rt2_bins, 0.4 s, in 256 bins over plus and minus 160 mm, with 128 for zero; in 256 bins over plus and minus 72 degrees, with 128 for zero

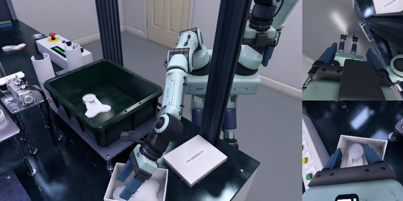R 626 -443 54, 37 -60 -71, -93 -26 -27, 69. L 297 -18 296, 0 0 -100, 0 -100 0, 94. Camera 1037 -353 679, -80 -1 -60, -1 100 -1

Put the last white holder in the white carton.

0 109 135 208 135 130 118 68 128 128 128 128 128 128 0
